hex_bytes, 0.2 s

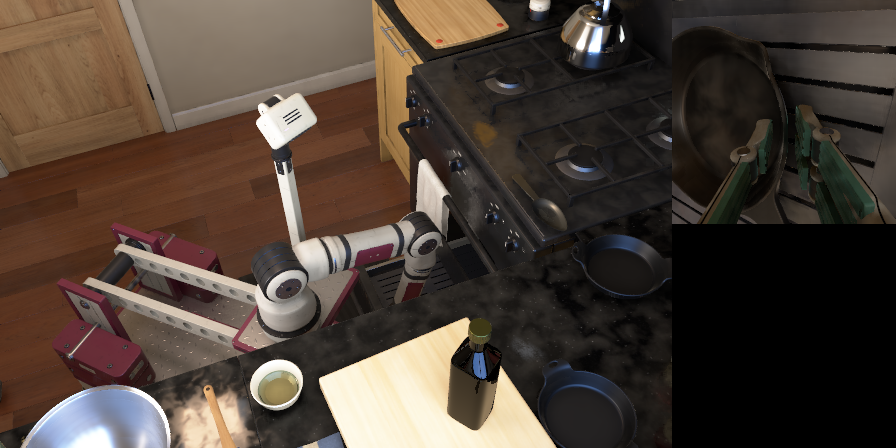R 158 1862 1148, 45 89 0, -82 42 -39, 20. Camera 1921, -7 73 68, 100 9 0

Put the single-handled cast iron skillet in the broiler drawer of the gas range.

80B7FC7E8800800800D55
